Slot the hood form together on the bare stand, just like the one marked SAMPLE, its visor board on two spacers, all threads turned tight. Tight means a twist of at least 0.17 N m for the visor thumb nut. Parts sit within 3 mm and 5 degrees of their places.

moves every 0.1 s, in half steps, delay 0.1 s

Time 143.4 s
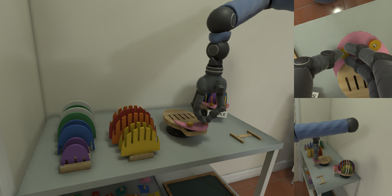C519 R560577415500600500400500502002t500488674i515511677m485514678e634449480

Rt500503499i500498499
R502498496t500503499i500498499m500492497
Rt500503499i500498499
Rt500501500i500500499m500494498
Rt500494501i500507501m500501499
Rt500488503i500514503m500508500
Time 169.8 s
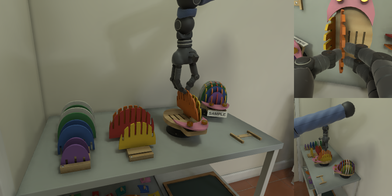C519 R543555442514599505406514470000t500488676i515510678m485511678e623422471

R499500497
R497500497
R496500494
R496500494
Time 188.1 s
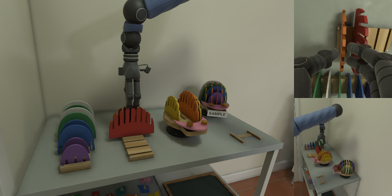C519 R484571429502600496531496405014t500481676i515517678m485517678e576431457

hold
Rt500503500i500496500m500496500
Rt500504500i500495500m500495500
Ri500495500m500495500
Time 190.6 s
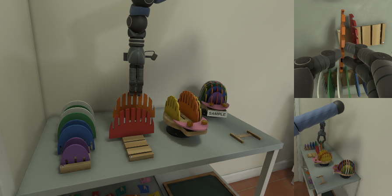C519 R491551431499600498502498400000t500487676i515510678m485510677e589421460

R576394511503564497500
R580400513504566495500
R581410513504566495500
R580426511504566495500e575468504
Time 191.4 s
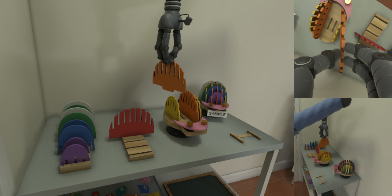C519 R523523437503600503422504437000t500487676i515510678m485510677e620405462

R548582510501548494500e513554532
R532606503502534494500e492564534
R516610498502522496500e480566531
R506590496501514498500e481556524
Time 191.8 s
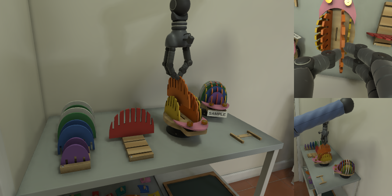C519 R532542439507600502407508464000t500487676i515510678m485510677e623414467

R503560497e488540517
R502528496e498522510
R502508494e504510506
Re505506504
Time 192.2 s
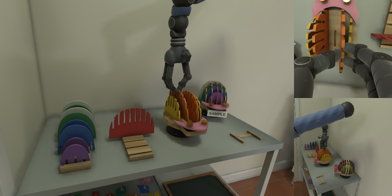C519 R533554439508600502405508468000t500487676i515510678m485510677e619423470

hold
hold
R498498499501502503500
hold
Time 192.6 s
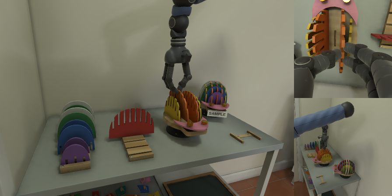C519 R533554439508600502405508468000t500487676i515510678m485510677e619423471

hold
R500498496
R498500495
R497500497
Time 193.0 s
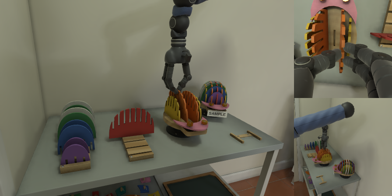C519 R532554439507600502405507469000t500487676i515510678m485510677e620423471

R497500497
R497500497
R497500497
R497500497
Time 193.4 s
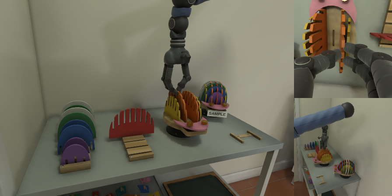C519 R532555439507600502405507469000t500487676i515510678m485510677e619424471

R498500495
R498498495
hold
hold
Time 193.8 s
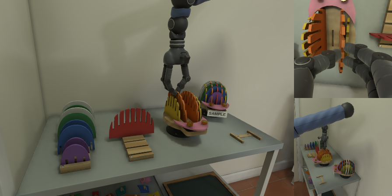C519 R531556439507600502405507469000t500487676i515510678m485510677e618424471

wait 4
R501496498
hold
Rt500521490i500482492
hold
R502498496
R507498499499498506500
R515498500498498510500
R519500502497500512500
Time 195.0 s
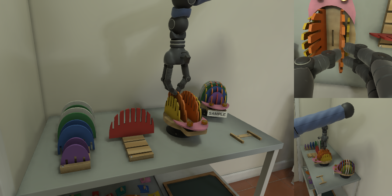C519 R532556439505600502405506469000t500487676i515510678m485510677e621425472

R518502503496500514500e560518513
R514504502495500511500
R509504499497500507500t500516493i500487494m500487495
R505504498t500505498i500495498m500496498
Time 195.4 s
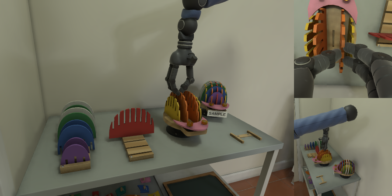C519 R535557440497600499405496468000t500487676i515510678m485510677e632427474

R502504496499500502500t500499500i500501500m500501500
Rt500498500i500502500m500502500
R501496498t500497500i500503500m500503500
Ri500503500m500503500
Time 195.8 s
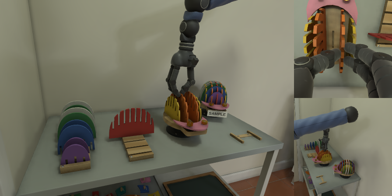C519 R536558440495600498405494469004t500485676i515511678m485512678e635429475

Rt500498500
Rt500499500i500504500m500503500
hold
R500494496
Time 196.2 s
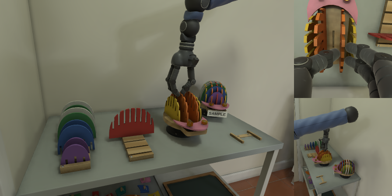C519 R536558440495600498405494469009t500483676i515514678m485515678e635429475

R500472496502496501500t500499500
R496448494502488501500t500498500i500501500m500502500
R476442485500468500500e487466486
R450454474501446498500m500501500e451466483
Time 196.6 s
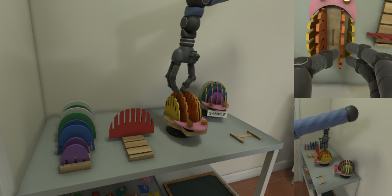C519 R536552440494600498407494465012t500482676i515517678m485516678e636426474

R424472465501430498500e417470480
R407490458501424498500e397478475
R400504455500420500500e386484471
R401512453502418501500e383492467
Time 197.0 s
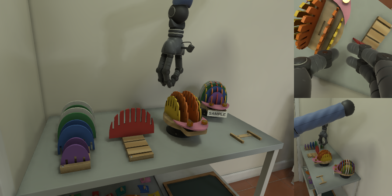C519 R521546433497600496433495426014t500481676i515517678m485517678e619419469

R401520453502418501500e382500465
R402530454502420501500e382508460
R408542456501422503500e388510456
R419550461501426503500e400516459
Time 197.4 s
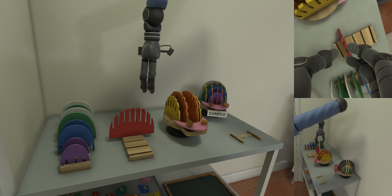C519 R500551424500600496488496401014t500481676i515517678m485517678e593417460

R448552475501444503500e429524474
R477544488501466503500
R497526497501486503500
hold
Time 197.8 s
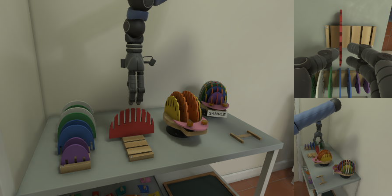C519 R487562418502600496530496405014t500481676i515517678m485517678e577421453

hold
hold
R496506498500500500500
R496518500
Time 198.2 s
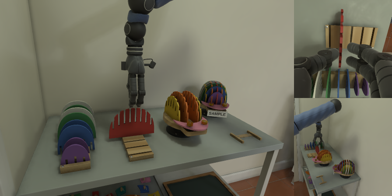C519 R487564418501600496531496405014t500481676i515517678m485517678e576421453

R497524501
R499524502
R500520500
R499512497
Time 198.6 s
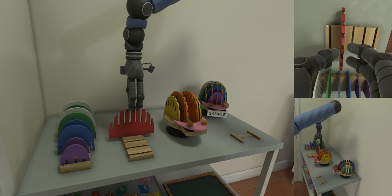C519 R487569419501600496531496405014t500481676i515517678m485517678e575425454

R500504496
hold
hold
Rt500504500i500496500m500496500
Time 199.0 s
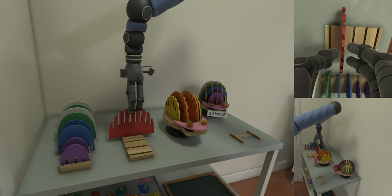C519 R487571419501600496531496405014t500481676i515517678m485517678e574426454

Ri500495500
Rt500505500i500495500m500495500
Rt500505500i500495500m500495500
Rt500505500i500495500m500495500
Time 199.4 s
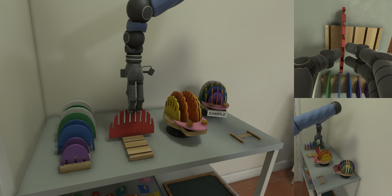C519 R487571419501600496531496405005t500485676i515513678m485513678e574426454

Rt500499500i500499500m500495500
Rt500507496i500494497m500494497
Rt500516492i500487494m500489494
R501496498t500524488i500483492m500485492
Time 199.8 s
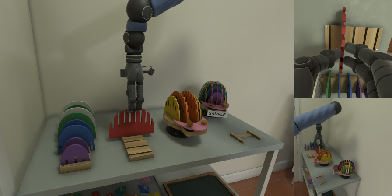C519 R487571419501600496531496405002t500486676i515511678m485510678e574426454

R501488498
R500478496
R500468496t500521489m500484493e506482496
R499466497e508482497
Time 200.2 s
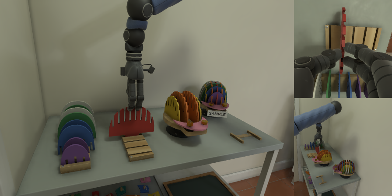C519 R487568419501600496531496405000t500488676i515510678m485510677e575425454

R501478498e504492500
Re499504502
hold
R499498497
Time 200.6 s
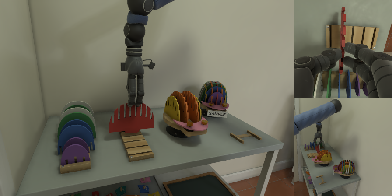C519 R487565419501600496531496405000t500488676i515510678m485510677e576422454

R502492496500502500500
R509474499500512500500
R518454503500524500500
R536428511500536500500e554468512
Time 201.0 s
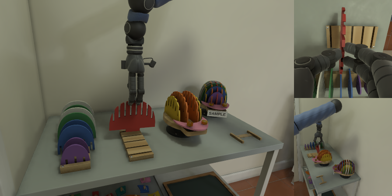C519 R488561420501600496525496403000t500488676i515510678m485510677e578422454

R551408518502544501500e572456514
R562394522503550499500e589454516
R570390526501554498500e595458517
R575392528502558496500e598458514
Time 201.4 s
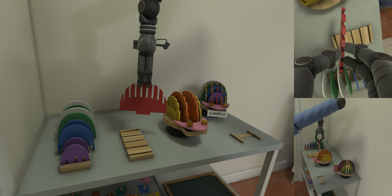C519 R499542424499600497492497400000t500488676i515510678m485510677e594412458

R579398530502558496500e598462510
R584406532502560496500e601470509
R588416534502564496500e603478509
R588440534500564496500e594490510
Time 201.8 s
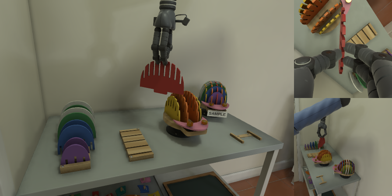C519 R516521432498600499450498413000t500488676i515510678m485510677e617404460

R584466532500564496500
R573504527500558496500
R563542525501552494500
R549584519501542494500e522552529
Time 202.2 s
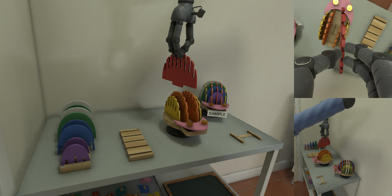C519 R533517439499600499417499444000t500488676i515510678m485510677e636405464

R534610512502534496500e507562534
R522618505501526498500e495566533
R513610501500518500500e487564529
R505588498502508501500e486552522
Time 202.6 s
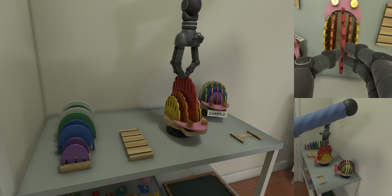C519 R540541442502600499406501465000t500488676i515510678m485510677e638417470

R502560496502504501500e489536515
R501528494
R502506496
hold
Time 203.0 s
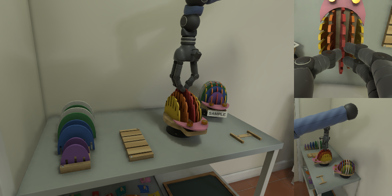C519 R541553442502600499405501468000t500488676i515510678m485510677e634424473

hold
R499498497501500503500
hold
hold
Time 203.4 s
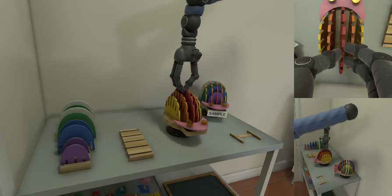C519 R541553442501600500405500468000t500488676i515510678m485510677e635424473

R502498496
R500500496
R497500497
R495500496
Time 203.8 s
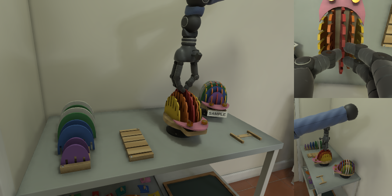C519 R541553442500600500405500468000t500488676i515510678m485510677e635425473

hold
R497498497
R497498497
R498500495
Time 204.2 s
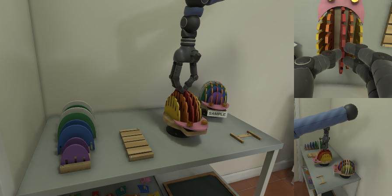C519 R540554442501600500405500468000t500488676i515510678m485510677e634425473

R498500495
hold
R499496497
hold
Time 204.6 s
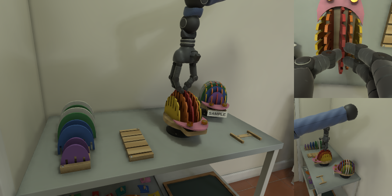C519 R539554442501600500405500468000t500488676i515510678m485510677e634425473

hold
R505498498498500504500
R511498500499500508500
R514498502499500508500
